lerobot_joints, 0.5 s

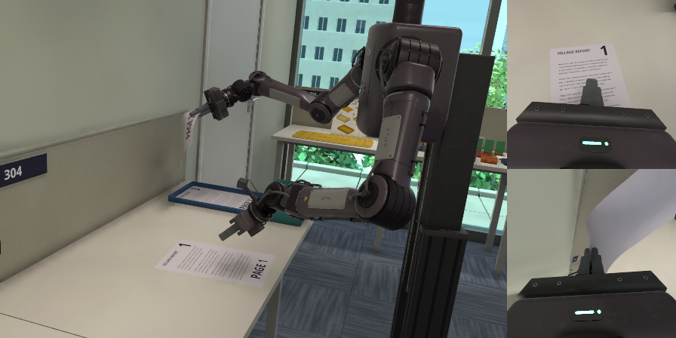R joints 32 42 8 63 -71 -4 -64, 664 -406 338, 73 52 -44, -36 -26 -90, 2. L joints 7 32 -60 100 16 -41 -144, 463 45 83, 68 -24 -69, -33 -94 0, 0. Torso joints 826. Base. Camera 305 1292 602, 7 -97 -25, -99 -10 9
{"right_j1.pos": 31.6, "right_j2.pos": 42.2, "right_j3.pos": 8.4, "right_j4.pos": 62.5, "right_j5.pos": -71.0, "right_j6.pos": -3.8, "right_j7.pos": -64.5, "right_grip.pos": 1, "left_j1.pos": 6.6, "left_j2.pos": 32.3, "left_j3.pos": -60.0, "left_j4.pos": 100.3, "left_j5.pos": 16.4, "left_j6.pos": -41.0, "left_j7.pos": -144.5, "left_grip.pos": 0, "t1.pos": 826.1, "forward.pos": 0.0, "left.pos": 0.0, "turn_left.pos": 0.0}

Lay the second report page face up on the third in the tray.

{"right_j1.pos": 55.9, "right_j2.pos": 43.8, "right_j3.pos": -9.6, "right_j4.pos": 27.3, "right_j5.pos": -72.8, "right_j6.pos": 0.3, "right_j7.pos": -80.7, "right_grip.pos": 0, "left_j1.pos": 6.5, "left_j2.pos": 32.4, "left_j3.pos": -60.1, "left_j4.pos": 100.5, "left_j5.pos": 16.6, "left_j6.pos": -41.0, "left_j7.pos": -144.5, "left_grip.pos": 1, "t1.pos": 826.1, "forward.pos": -0.1, "left.pos": 0.0, "turn_left.pos": 0.0}
